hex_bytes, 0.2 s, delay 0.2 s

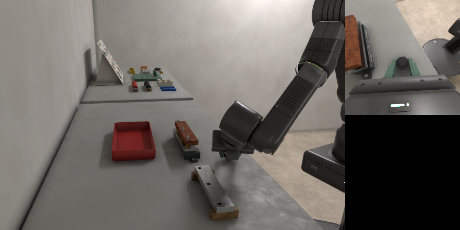R 176 369 754, 9 70 71, 99 0 -13, 32. Base. Camera 391, 0 31 95, 100 -2 0

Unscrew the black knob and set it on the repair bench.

8017FF80D8008008008AC800800800
